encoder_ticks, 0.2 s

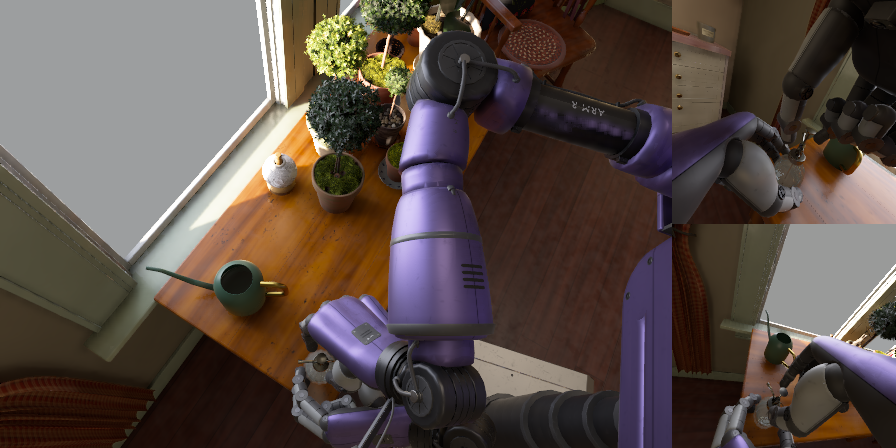R joints 101 2 -101 111 64 -105 150, 616 73 153, 13 14 -98, 78 -62 1, 25, tips 26 46 217, 27 118 219, 11 76 130, -17 70 116, -38 68 104. L joints 10 21 -54 132 -37 -84 123, 616 77 39, 63 -52 -58, -63 -77 1, 63, tips 27 -35 218, 42 -123 219, 10 -124 219, -18 -74 99, -39 -73 90. Torso joints 395. Camera 599 203 1062, 8 -42 -90, -95 -30 5
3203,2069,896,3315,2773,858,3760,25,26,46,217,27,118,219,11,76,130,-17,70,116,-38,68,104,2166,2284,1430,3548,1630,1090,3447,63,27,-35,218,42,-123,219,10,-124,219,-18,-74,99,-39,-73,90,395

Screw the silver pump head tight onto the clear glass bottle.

3223,2124,887,3369,2725,954,3626,25,26,46,218,27,118,219,10,77,130,-17,70,116,-37,68,104,2151,2360,1494,3572,1770,1232,3376,48,28,-69,211,40,-109,217,11,-110,215,-18,-75,98,-38,-73,89,396
